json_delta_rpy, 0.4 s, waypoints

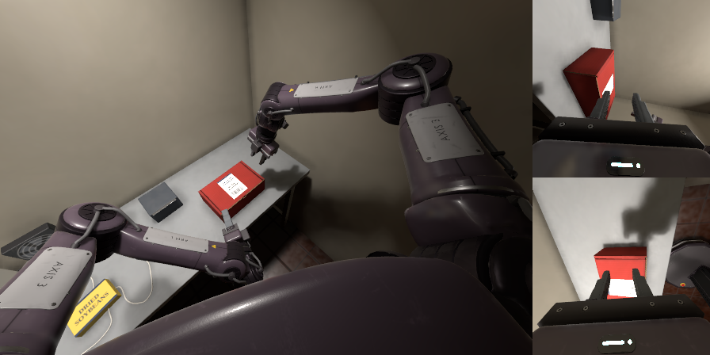R 612 -143 189, 17 20 -96, -86 -45 -25, 40. L 413 24 154, 98 11 -18, 17 3 98, 40. Base. Camera 127 -24 740, 56 -18 -81, -30 -95 0

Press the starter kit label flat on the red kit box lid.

{"right": {"position": {"x": -0.1, "y": 2.3, "z": -1.0}}, "left": {"position": {"x": 0.0, "y": -0.1, "z": 0.0}, "rotation": {"roll": -0.1, "pitch": 0.0, "yaw": 0.0}}, "base": {"forward": 0.1, "left": 0.0, "turn_left": 0.0}}
